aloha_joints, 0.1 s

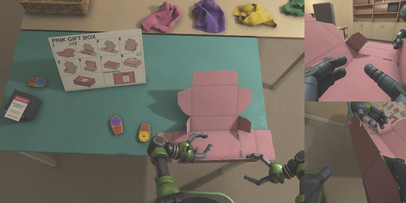R joints 24 -7 70 33 -112 -59, 317 -128 41, 22 90 -37, 92 -7 38, 78, tips 0 -48 145, 12 47 147, -12 47 146. L joints 14 1 54 66 -104 -40, 420 65 73, 48 -87 -15, -88 -46 -12, 29, tips 0 24 146, 12 -22 146, -12 -22 147. Torso joints 774. Base. Camera 131 296 1309, 36 2 -93, 4 -100 0
[0.236, 0.024, 0.934, 1.152, -1.807, -0.697, 0.23, 0.000, 0.024, 0.146, 0.012, -0.022, 0.146, -0.012, -0.022, 0.147, 0.422, -0.124, 1.221, 0.570, -1.956, -1.035, 0.61, 0.000, -0.048, 0.145, 0.012, 0.047, 0.147, -0.012, 0.047, 0.146, 0.774, 0.000, 0.000, 0.000]

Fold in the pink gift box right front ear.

[0.240, 0.056, 0.838, 1.158, -1.797, -0.807, 0.23, 0.000, 0.023, 0.146, 0.012, -0.022, 0.147, -0.012, -0.022, 0.147, 0.465, -0.203, 1.295, 0.606, -1.938, -0.984, 0.61, 0.000, -0.048, 0.145, 0.012, 0.047, 0.147, -0.012, 0.046, 0.146, 0.773, 0.000, 0.000, 0.000]
